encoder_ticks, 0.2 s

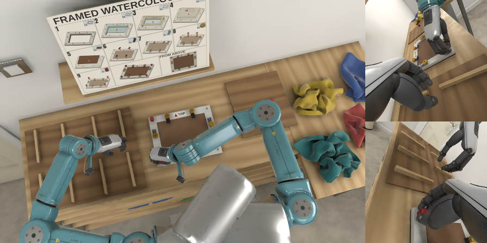R joints 106 6 -103 111 55 -55 62, 408 120 855, 1 1 -100, 56 83 1, 6, tips 16 36 124, 24 57 125, 5 57 124. L joints 89 72 -73 108 110 -66 -40, 477 275 909, 0 0 -100, -31 95 0, 25, tips 15 -27 124, 24 -66 125, 6 -67 126. Torso joints 206. Base. Camera 65 119 2159, 35 -9 -93, -25 -97 0
3251,2121,876,3309,2669,1424,2757,6,16,36,124,24,57,125,5,57,124,3058,2863,1217,3279,3299,1303,1590,25,15,-27,124,24,-66,125,6,-67,126,206,0,0,2048

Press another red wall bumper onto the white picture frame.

3250,2119,875,3304,2675,1423,2753,0,16,39,123,23,55,125,5,55,124,3059,2862,1217,3278,3299,1301,1590,25,16,-27,124,24,-66,126,6,-67,125,205,0,0,2048
